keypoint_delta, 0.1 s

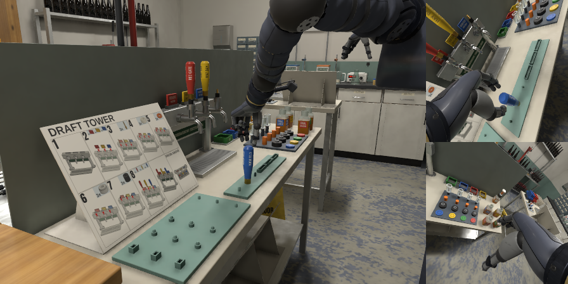R 632 7 1471, 0 100 0, -65 0 76, 96, tips 15 -12 123, 21 106 124, 4 106 125, -13 107 122, -28 104 102. L 113 255 978, 0 100 0, 40 0 -92, 44, tips 15 -17 124, 23 -76 126, 6 -77 125, -10 -40 66, -21 -39 59. Base. Camera 1233, 0 26 97, 100 0 0

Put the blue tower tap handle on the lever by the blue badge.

R500500500 L498513501498500503501501495t500500500m499500500r500500500l500500500 B500500500
